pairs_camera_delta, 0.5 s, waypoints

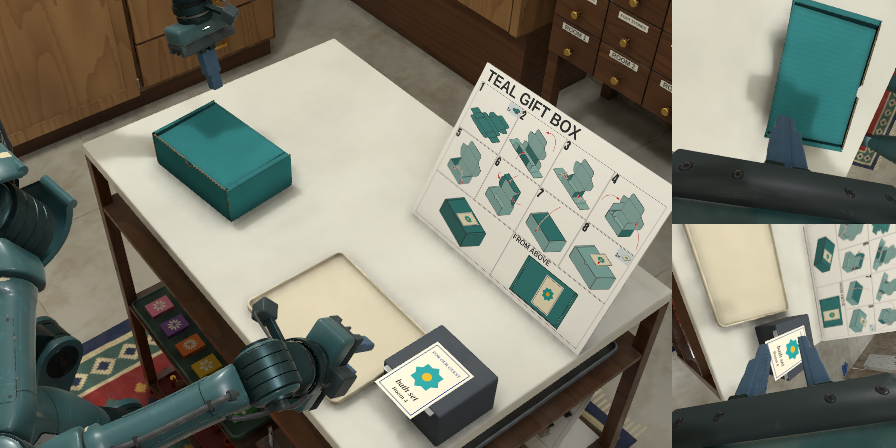R 24 173 1185, 48 4 88, 52 -81 -25, 34. L -217 -255 1633, 19 82 54, -73 49 -48, 0. Base. Camera 1108, -1 -71 -70

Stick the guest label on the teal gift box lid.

R: position x=+11 y=+28 z=-25 rotation rx=+1.3 ry=+2.6 rz=-1.4 | L: position x=+0 y=+0 z=+0 | base forward=+0 left=+0 turn_left=+0.0
